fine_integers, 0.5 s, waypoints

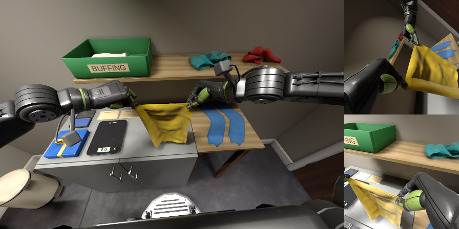R 407 -94 1090, 3 58 -81, 100 2 5, 0, tips 15 38 125, 17 51 125, 6 45 63, -10 43 56, -22 42 51. L 411 106 1095, 45 -32 -83, -30 83 -48, 0, tips 6 -48 123, 19 -40 122, 6 -47 63, -10 -43 56, -22 -42 51. Base. Camera 100 -6 1380, 67 -5 -74, -8 -100 0
40737,-9391,108977,-18492,-19087,-6466,0,1459,3777,12547,1678,5081,12545,618,4487,6267,-1003,4335,5580,-2186,4179,5110,41053,10615,109516,-5673,26196,-5925,0,644,-4779,12336,1903,-4049,12179,577,-4671,6263,-994,-4321,5580,-2196,-4199,5091,0,0,0

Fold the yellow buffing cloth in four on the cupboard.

40827,-8834,110679,-19435,-19816,-5508,0,1606,5240,12059,1907,3752,12067,619,4456,6327,-1015,4364,5558,-2125,4102,5144,41115,9989,108091,-6679,26874,-5695,0,1610,-5965,11984,1860,-3686,12016,615,-4442,6319,-1004,-4346,5559,-2148,-4176,5126,0,6,0
